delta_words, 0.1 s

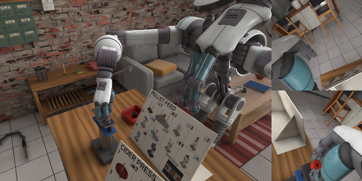R -140 534 688, 1 100 -1, -25 -1 -97, 18, tips 22 38 153, 33 77 155, 9 77 154. L 150 216 369, 0 100 0, 76 0 65, 119, tips 21 14 152, 30 -130 154, 6 -130 154. Base. Camera 793, -2 51 86, 100 3 0

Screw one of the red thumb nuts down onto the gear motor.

R right 1 down 8 tipaway 0 close 14t501515495i499492498m500492497 L down 1 near 1 B500500500
